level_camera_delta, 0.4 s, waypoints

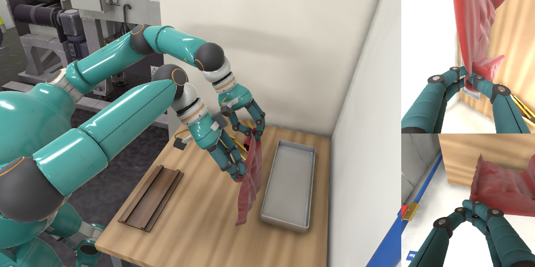R 83 452 467, 60 76 -25, 19 17 97, 0, tips 0 7 141, 12 -2 146, -12 -5 144. L 151 480 639, 54 81 -22, -75 58 31, 0, tips 0 6 145, 12 -4 147, -12 -4 146. Base. Camera 1583, 1 60 80, 100 -1 0

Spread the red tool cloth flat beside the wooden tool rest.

R517497496499500496500t500512492i500483490m500488493 L515500496498500496501t500476486i500519490m500519490
